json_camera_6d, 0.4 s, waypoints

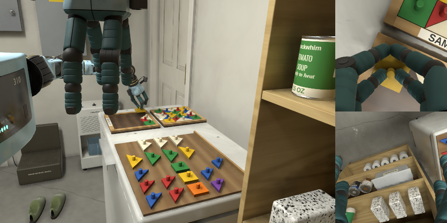R -78 -31 314, -3 95 32, -3 -32 95, 112, tips 19 -66 131, 19 66 131, -19 66 131, -19 -66 131. L -138 -38 1355, 28 77 57, 70 24 -67, 0, tips 19 5 131, 19 -8 131, -19 -12 131, -19 12 131. Base. Camera 473, 2 -95 -32
{"right": {"position": [-0.078, -0.031, 0.314], "rotation": [-0.999, -0.016, -0.035, -0.028, -0.325, 0.945], "gripper": 0.112, "thumb": [0.019, -0.066, 0.131], "index": [0.019, 0.066, 0.131], "middle": [-0.019, 0.066, 0.131], "ring": [-0.019, -0.066, 0.131]}, "left": {"position": [-0.138, -0.038, 1.355], "rotation": [0.653, -0.589, 0.476, 0.705, 0.244, -0.666], "gripper": 0.000, "thumb": [0.019, 0.005, 0.131], "index": [0.019, -0.008, 0.131], "middle": [-0.019, -0.012, 0.131], "ring": [-0.019, 0.012, 0.131]}, "base": [0.000, 0.000, 0.000]}

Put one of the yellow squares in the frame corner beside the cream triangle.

{"right": {"position": [-0.078, -0.031, 0.314], "rotation": [-0.999, -0.015, -0.034, -0.028, -0.326, 0.945], "gripper": 0.112, "thumb": [0.019, -0.066, 0.131], "index": [0.019, 0.066, 0.131], "middle": [-0.019, 0.066, 0.131], "ring": [-0.019, -0.066, 0.131]}, "left": {"position": [-0.137, -0.021, 1.362], "rotation": [0.653, -0.590, 0.476, 0.705, 0.243, -0.666], "gripper": 0.000, "thumb": [0.019, 0.002, 0.130], "index": [0.019, -0.005, 0.130], "middle": [-0.019, -0.005, 0.129], "ring": [-0.019, 0.006, 0.129]}, "base": [0.000, 0.000, 0.000]}
